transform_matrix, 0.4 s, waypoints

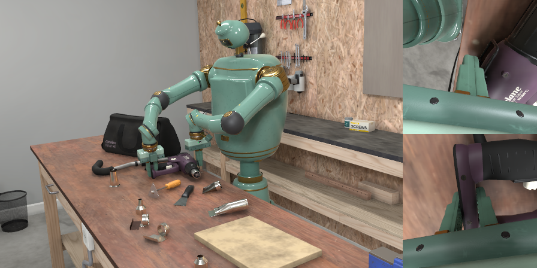R 500 -84 19, -10 -17 -98, -98 19 7, 20. L 295 -3 39, -6 0 -100, 99 -15 -6, 0. Base. Camera 1421 1696 613, -55 -81 -21, -82 57 -5
right matrix: -0.177 -0.979 -0.104 0.500 -0.967 0.193 -0.169 -0.084 0.185 0.071 -0.980 0.019; gripper: 0.020
left matrix: 0.151 0.987 -0.056 0.295 0.989 -0.151 -0.002 -0.003 -0.011 -0.055 -0.998 0.039; gripper: 0.000
base: 0.000 0.000 0.000

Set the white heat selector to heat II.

right matrix: -0.147 -0.985 -0.086 0.499 -0.970 0.161 -0.180 -0.084 0.191 0.057 -0.980 0.016; gripper: 0.000
left matrix: 0.149 0.987 -0.055 0.272 0.989 -0.149 0.000 -0.028 -0.008 -0.054 -0.998 0.041
